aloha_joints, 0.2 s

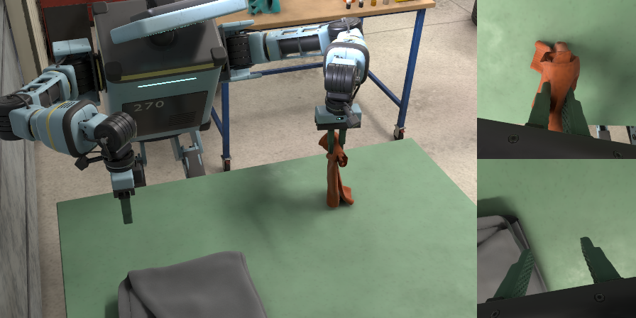R joints 133 33 -89 83 95 -95 -36, 598 -194 164, 9 -1 -100, -99 6 -9, 61. L joints 151 57 -110 94 104 -94 20, 529 372 175, 1 3 -100, -24 -97 -3, 15. Torso joints 350. Base. Camera 1702 -267 1091, -77 24 -59, 30 95 0
[2.631, 0.993, -1.926, 1.635, 1.817, -1.645, 0.354, 0.14, 2.318, 0.576, -1.555, 1.446, 1.650, -1.665, -0.633, 0.55, 0.350, 0.000, 0.000, 0.000]

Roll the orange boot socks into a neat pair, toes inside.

[2.665, 0.987, -1.935, 1.592, 1.847, -1.674, 0.316, 0.09, 2.317, 0.576, -1.555, 1.446, 1.650, -1.664, -0.633, 0.55, 0.350, 0.000, 0.000, 0.000]
